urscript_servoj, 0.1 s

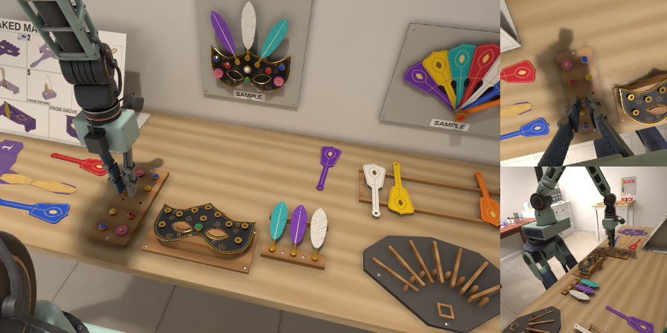R joints -19 37 -1 116 2 27 17, 442 131 65, 0 0 -100, -2 -100 0, 18. Torso joints 362. Camera -31 -232 615, 73 14 -67, 21 -98 3
servoj([-0.3236, 0.6474, -0.0207, 2.0305, 0.0290, 0.4628, 0.2964])
rq_move(222)
set_torso([0.362])

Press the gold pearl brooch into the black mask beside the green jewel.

servoj([-0.2292, 0.5701, -0.0153, 2.0932, 0.0197, 0.4817, 0.2150])
rq_move(255)
